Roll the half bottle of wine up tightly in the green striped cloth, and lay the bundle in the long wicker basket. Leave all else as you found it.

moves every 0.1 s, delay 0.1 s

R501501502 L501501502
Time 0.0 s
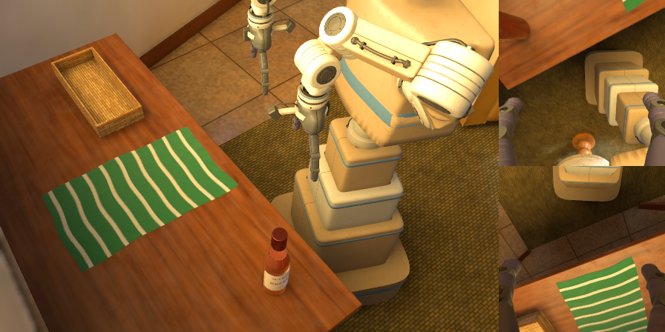C551 R507696488500600500518500402126t500426646i500574647e525619541 L530691416500600500482500598126t500575646i500426647e575614384

B502499505
B506496517
B511493533
B516490548
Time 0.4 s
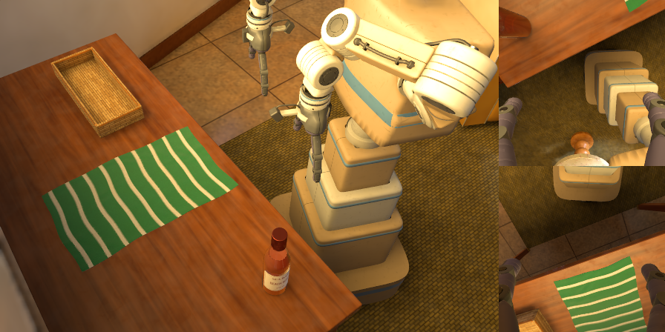C551 R506696486500600500522500402126t500426646i500574647e523619540 L531691415500600500478500598126t500575646i500426647e576614384

B520488560
R501501501 B523487568
B525486571
B524486568
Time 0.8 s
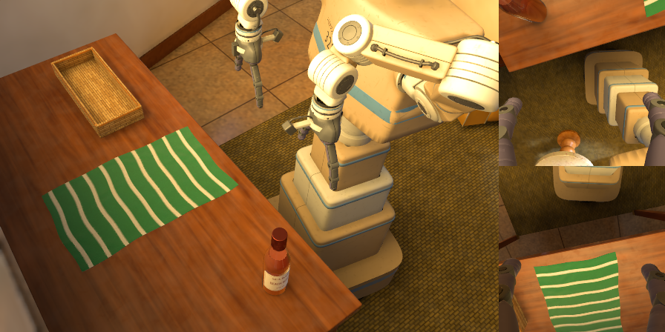C551 R499697474500600500539500408126t500426646i500574647e508619531 L537691408500600500461500592126t500575646i500426647e586614385

B521488562
B517490551
B513492537
B507496521
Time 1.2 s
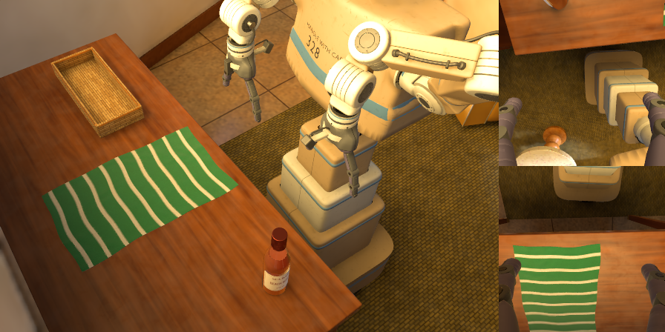C551 R495697461500600500554500416126t500426646i500574647e494619518 L544691403500600500446500584126t500575646i500426647e597614389

L501500502
hold
hold
hold
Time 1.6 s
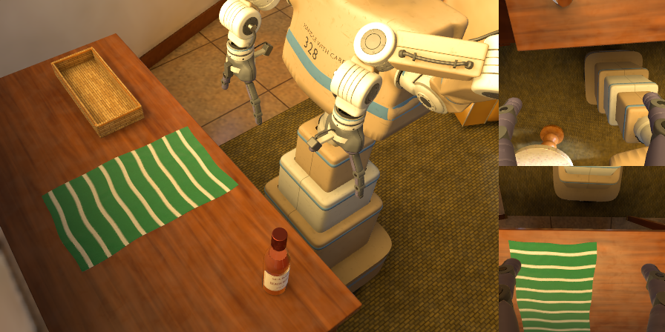C551 R495696459500600500556500417126t500426646i500574647e491619515 L545691402500600500444499583126t500575646i500426647e600614390

hold
R501506505499495500500t500512500i500488500 L497506499497497502500t500488500i500512500
R503512508498490500500 L494511497493495505500
R504517510497486501500t500511499i500489499 L490516495490493507500t500489500i500511500
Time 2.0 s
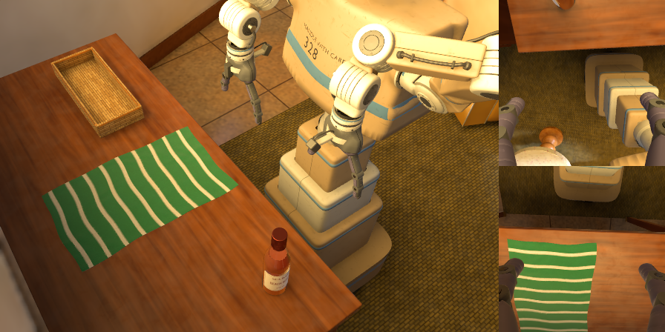C551 R495698460500600499560500420118t500432647i500567647e490619515 L544692401498600498442501581118t500568647i500433647e599614390

R503520511496483501500t500507499i500490499 L488519494488491509500t500497500i500499500
R503521512496481501500t500506500i500489500 L487520493487490510500t500497502i500509502
R504521513497481500500t500506500i500488500 L487520493487490510500t500502500i500504500
R505522513497481500500t500506500i500488500 L487521493487490510500t500499499i500502499
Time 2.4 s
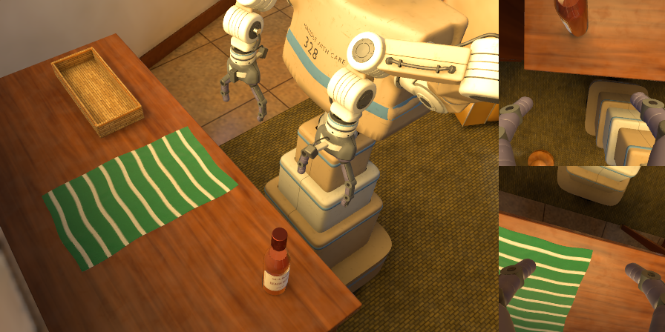C551 R497706464499600494578497437094t500443646i500554647e484622519 L538700397487597480431506572104t500561647i500441648e595615389

R504522512496481500500t500507500i500488500 L487521493487490509500t500498499i500500499
R503522512496481501500t500507500i500488500 L487521493487490509500t500495500i500506500
R503522512496481501500t500508500i500488500 L487521493487490510500t500486501i500521501
R504522513497481500500t500508500i500488500e491506507 L487521493487490510500t500497500i500504500e457505521
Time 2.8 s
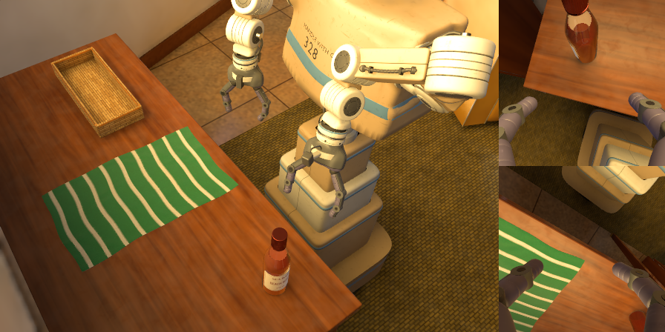C551 R498715468501599489592495462072t500451646i500539647e478625522 L532708393479589460420508560096t500558647i500445647e582616393

R504522513497481501500t500508500i500488500 L487521493487490510500t500503499i500493499
R504522512496481501500t500508500i500490500 L486521493487489510500
R504522512496481500500t500511500i500495500 L486521493487489510500e451518535
R503521512496481500500t500512500i500496500 L486521492487490509500e454521540
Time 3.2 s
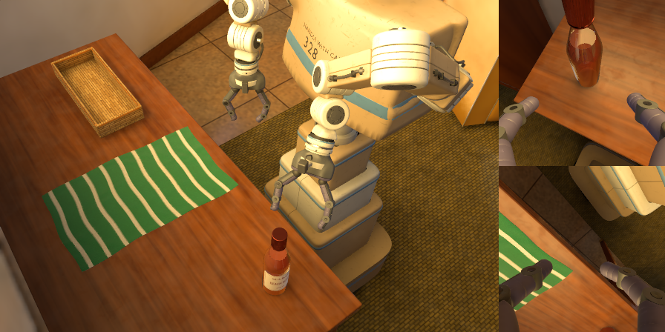C551 R500724473504599485599495489048t500461646i500526647e474629524 L526717389475577441411506545097t500558646i500444647e562621403

R504521512496481501500t500512500i500498500 L487520493487491509500e459526538
R504522512497481501500t500502500i500493499 L490517494489492508500e468527530
R504522511497481501500t500508498i500485496 L493513496492494507500
R504522511496481501500t500503499i500496499 L497508498
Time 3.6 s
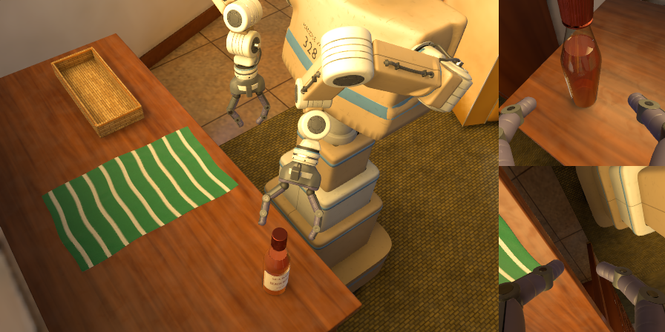C551 R501733477507598482598496517033t500472646i500522646e469634526 L520724386475562426406501533099t500558646i500442647e545632419

R505522510496481500500t500503500i500505501 L500503500498499501500
R505522511497481500500
R504520511497483501500 L501501500500500500500
R504517509497485501500
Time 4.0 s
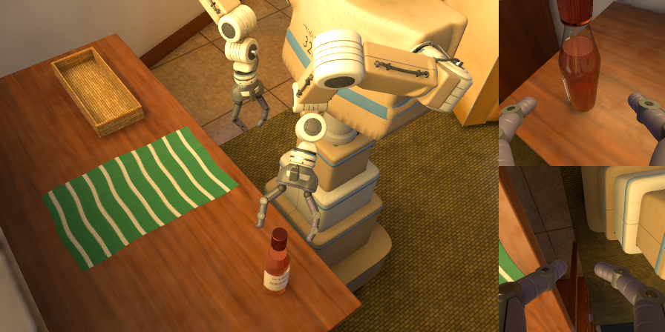C551 R503742482512597479590498544030t500476646i500522646e464642528 L520725385475560424405500532099t500558646i500442647e542636422

R503514506498488501500
R502508503
R501503501499498500500
hold
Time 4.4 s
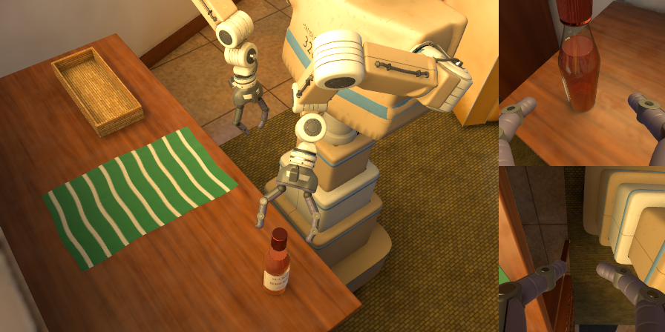C551 R504746484514597479583500556031t500476646i500524646e462647529 L520725385475560424405500532099t500558646i500442647e542636422

hold
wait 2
L503501500
R502502500 L503502500
hold
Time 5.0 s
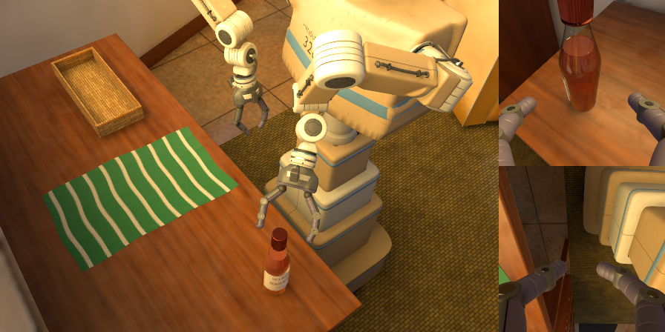C551 R504746484515596478583500556031t500476646i500524646e462647530 L520725385475560424405500532099t500558646i500442647e542636422

hold
hold
L499508491t500487500i500512500
L495516481
L492523473t500489500i500512500
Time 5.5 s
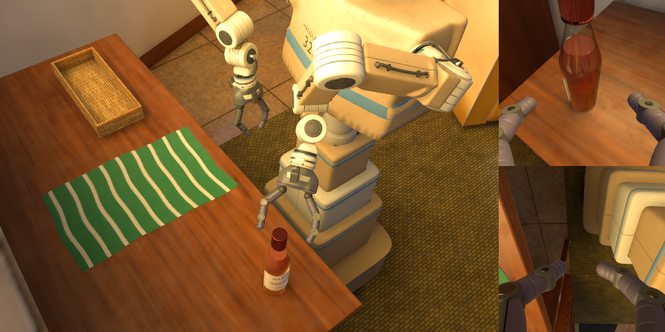C551 R504746484515596478583500556031t500476646i500524646e462648529 L520726384475560424405500532095t500556646i500444647e541637420

L492524470t500502500i500503500e504520470
L493522473t500494500i500514499e507521467
L495517479t500503500i500502500e508517473
L498510488t500499500
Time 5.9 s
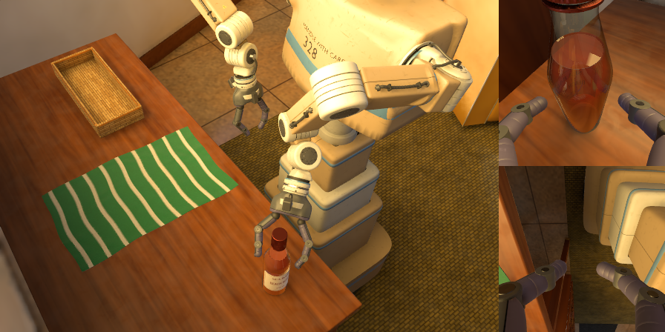C551 R504746483515596478583500556031t500476646i500524646e462648529 L516736372475560424405501531074t500547646i500456647e542646409

Lt500500499
Lt500498500
hold
R501501501
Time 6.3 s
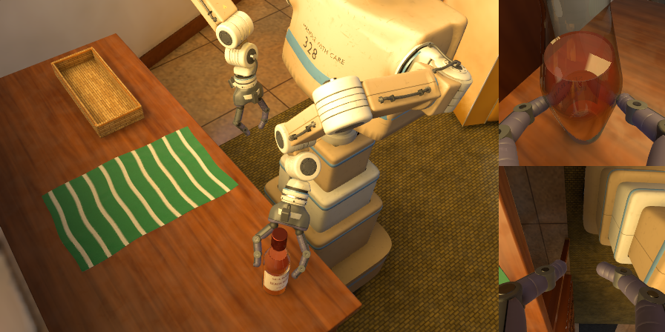C551 R504746484515597478583500556031t500476646i500524646e462648529 L515738369475560424405500532071t500545646i500457647e543649405

hold
hold
L500500501
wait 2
L501501501
hold
Lt500488500i500512500
hold
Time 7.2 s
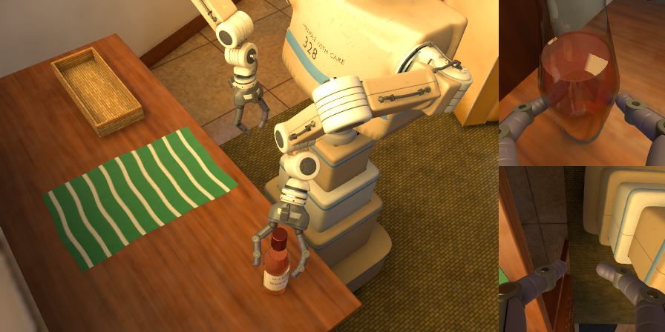C551 R504746484515597478583500556031t500476646i500524646e462648529 L515738369475560424405500532071t500544646i500457647e543649406

Lt500489500
Lt500496499i500509499
Lt500487496i500523494
Lt500478493i500536488
Lt500477493
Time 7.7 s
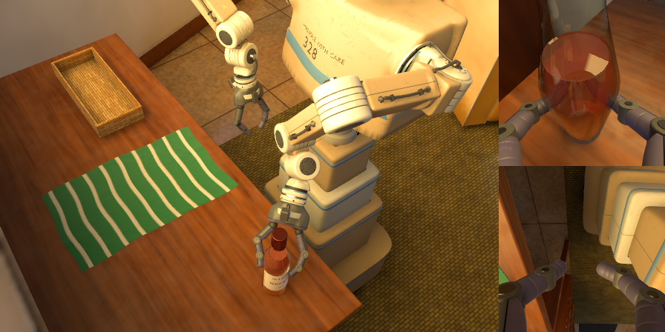C551 R504746484515597478583500556031t500476646i500524646e462648529 L515738369475560424405500532055t500536646i500464647e543649406

Lt500474493i500537488
Lt500475493i500536488
hold
Lt500476494
L502495501i500535489
L502485501
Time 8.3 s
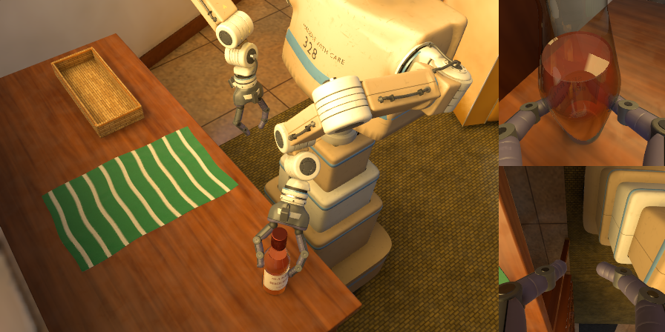C551 R504746484515597478583500556031t500476646i500524646e462648529 L515738369475560424405500532054t500535646i500465646e543649406

L501476500
L501472501
L501477501
L501487501
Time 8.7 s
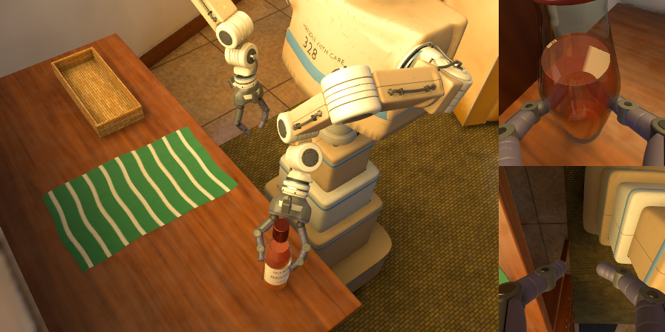C551 R504746484515597478583500556031t500476646i500524646e462648529 L515729369475560424405500532054t500535646i500465646e546642405

Lt500477494i500534489
hold
hold
B502499500
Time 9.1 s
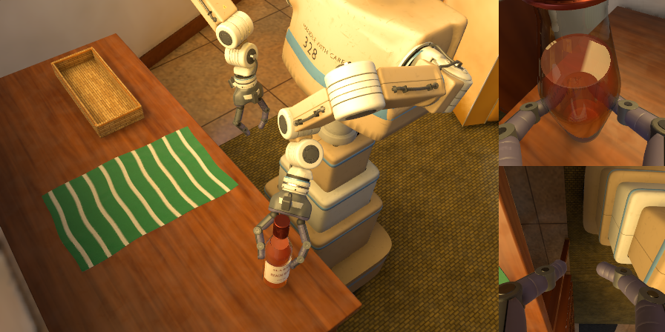C551 R504746484515597478583500556031t500476646i500524646e462648529 L515727369475560424405500532054t500535646i500465646e547639405

B507495500
B515490500
L499500502 B523484500
B529480500
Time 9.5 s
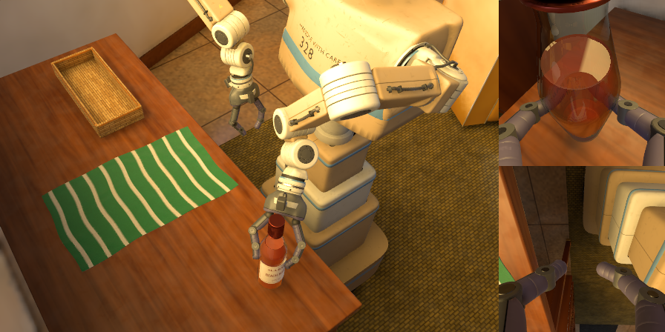C551 R500746483514597478583500556031t500476646i500524646e458648529 L510727369475560424405500532054t500535646i500465646e544639405

B535475499
B539473499
B540472499
B541471499
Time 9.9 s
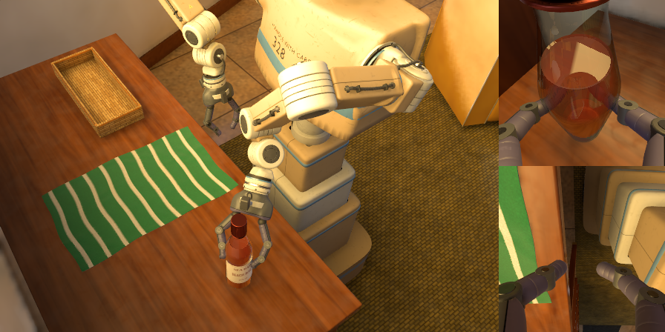C551 R480746484515597478583500556031t500476646i500524646e441648530 L491727369475560424405500532054t500535646i500465646e526639405

B540472499
B538473499
B534477499
B529480500
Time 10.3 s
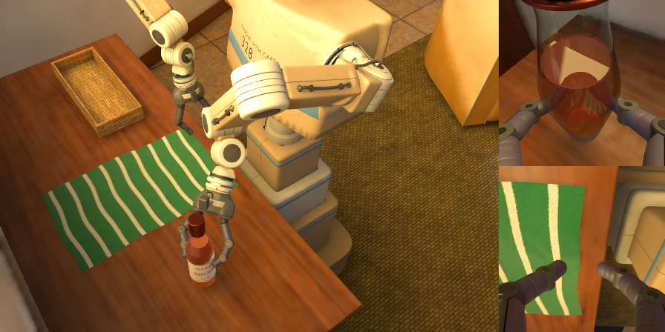C551 R460746485515596478583500555031t500476646i500524646e421648531 L471727370474560424405500532054t500535646i500465646e506639406

B521485500
B514490500
hold
hold
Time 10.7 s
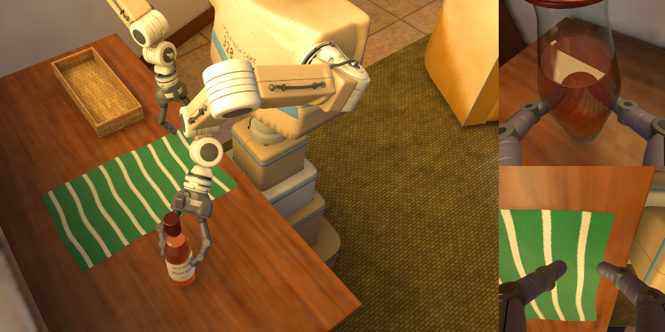C551 R450746485515596478583500555031t500476646i500524646e409648531 L461727371475560424405501532054t500535646i500465646e494639406

hold
L498499509505498501500 B500500500
L492498518510496501500
L489496525513494502500
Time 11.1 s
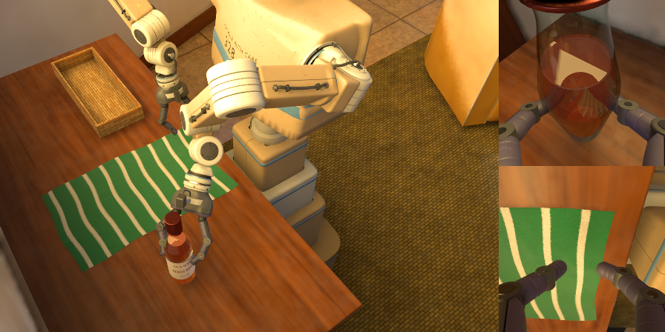C551 R451746485514597478583500555031t500476646i500524646e409648531 L461727373475564427405498530054t500535646i500465646e494638406

L489497529516493503500
L488496531518492503500
L488496532518492502500
L488496531518492503500
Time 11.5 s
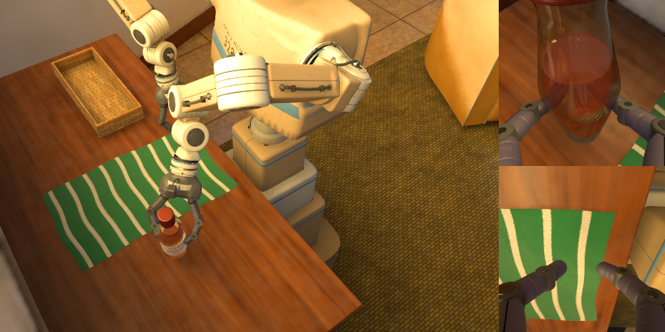C551 R451746485514597478583500555031t500476646i500524646e409648531 L456726385480578441402490519054t500535646i500465646e497634404

L488497531518492503500
L489498530518492503500
L489499531518492503500
L488500531518492503500
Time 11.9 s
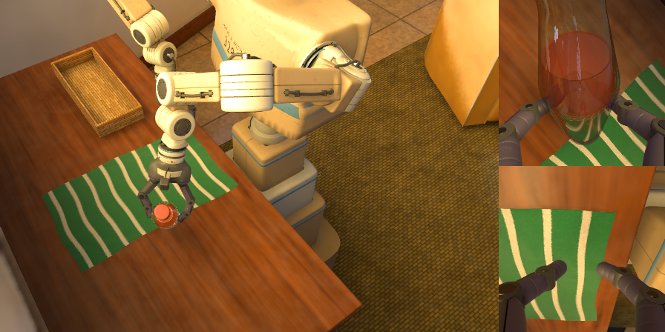C551 R451746485515597478583500555031t500476646i500524646e409648531 L451726398483591462401483503054t500535646i500465646e500633402

L488502531517492503500
L489503531517492503500e499507496
L488504532518493503500e499508495
L488506532518493503500e498511494
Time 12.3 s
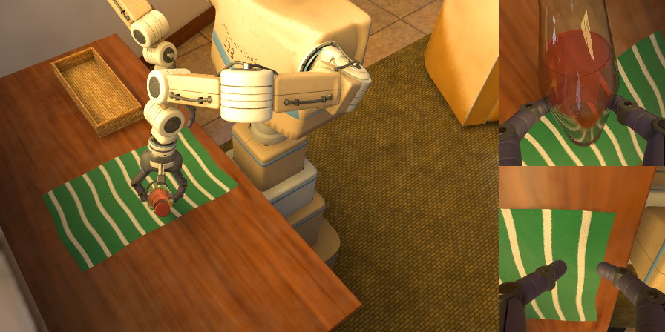C551 R451746485514597478583500555031t500476646i500524646e409648531 L445727412483597484403481487054t500535646i500465646e500636400

L488507532518492503500e498514493
R502504501 L489509533518492503500e497518493
R502506501 L488510534519492503500e498519492
R502507501 L488511533518492503500
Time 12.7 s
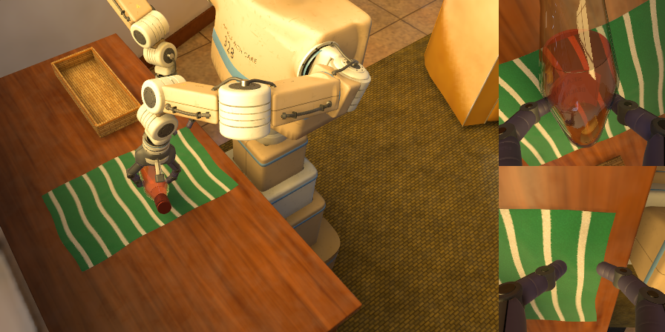C551 R451747485515597478583500555031t500476646i500524646e409648531 L440731426480598508406483471054t500535646i500465646e499643397

R502507501 L488511532518492503500
R502508501 L488512534518492503500
R503508501 L488513533518492503500
R503507501 L489515531517493503500
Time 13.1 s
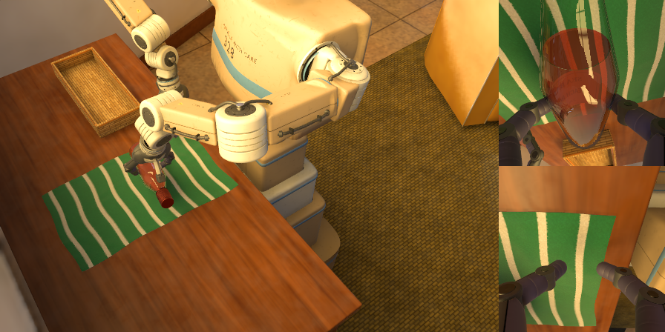C551 R451750485515597478583500555031t500476646i500524646e409650530 L434737441475592530411490457054t500535646i500465646e497653394

R502507501 L491518526516493503500
R502508501 L495522518513494502500
R502508501 L499526509509496502500
R502507501 L500525503506497502500
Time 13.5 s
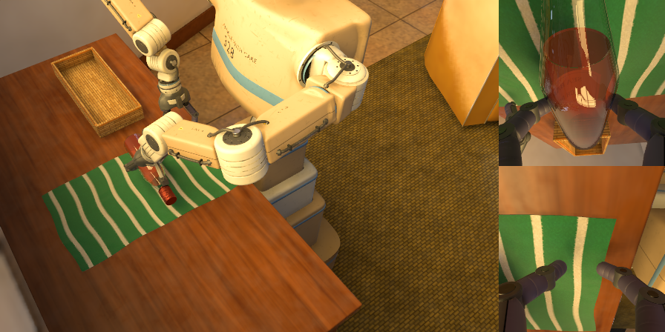C551 R452753485515596478583500555031t500476646i500524646e408653529 L430745451469583546415498447054t500535646i500465646e497667392

R503507501 L501521501505498501500
L501511500
L502504500
R501501500
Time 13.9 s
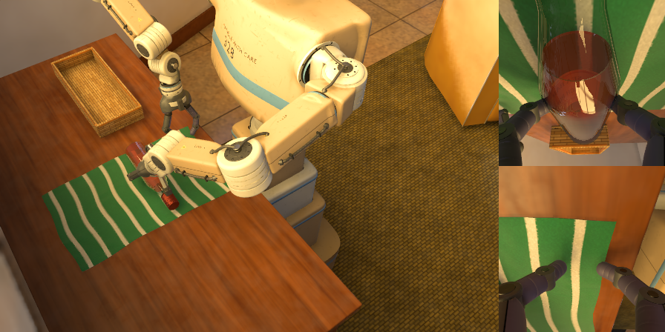C551 R453755486515597478583500555031t500476646i500524646e408655528 L430752451467580550417500445054t500535646i500465646e498675391

hold
hold
R500502501
R500503501
R500505501
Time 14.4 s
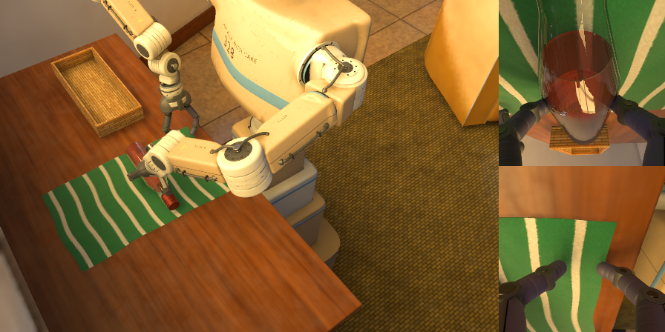C551 R452755486515597478583500555031t500476646i500524646e408656528 L430753451467580550417500445054t500535646i500465646e498675391

R500505500 L501500501
R501505500
R501505501
R501505501 L502501500
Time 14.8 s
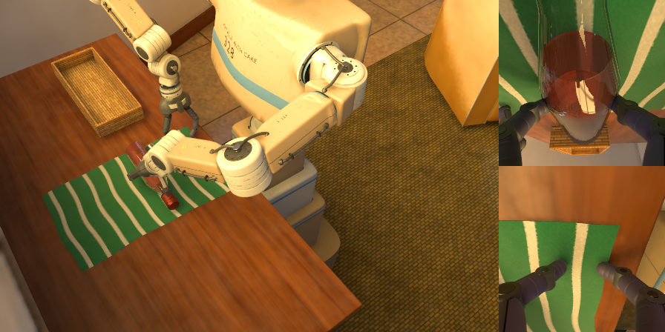C551 R452757486515597478583500555031t500476646i500524646e408657528 L430753451467580550417500445054t500535646i500465646e498675391

R501501501 L501499500
hold
hold
hold
hold
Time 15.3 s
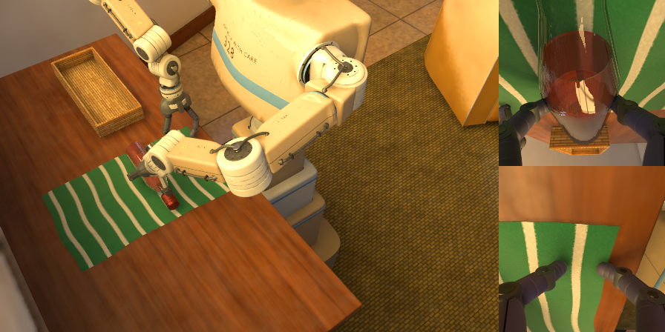C551 R452757486515597478583500555031t500476646i500523646e408658528 L430753451467580550417500445054t500535646i500465646e498675391

Ri500501501
hold
R500501500 L501500500
L501501500
hold
Ri500501500 L501501500
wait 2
Ri500501500 L501502500t500484497i500525494
R501501501 L501501500t500495499i500508499
L502500500t500501500i500499500
L503498498t500503500i500497500
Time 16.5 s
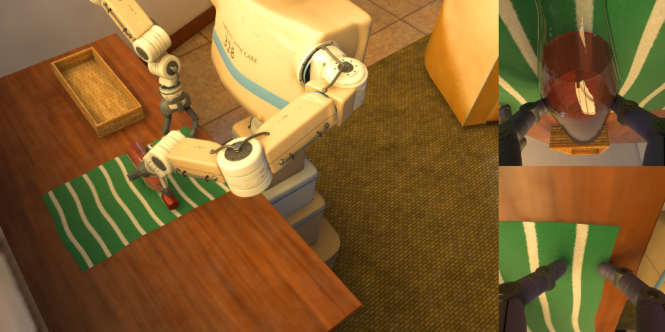C551 R452757486515597478583500555032t500476646i500524647e408657528 L430753451467580550417500445055t500536646i500464646e498676391

L505489494t500505500i500495500
L509480490t500508500i500492500
L510474488i500494500
L510473487t500503500i500497500
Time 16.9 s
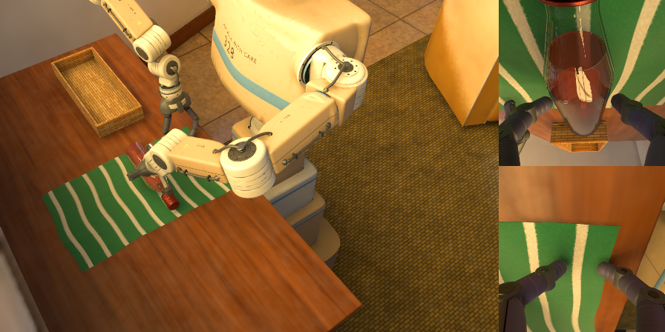C551 R452757486515596478583500555032t500476646i500524647e408657528 L432748448467580550417500445065t500541646i500459647e501673388

L507483492
hold
L501500501
hold
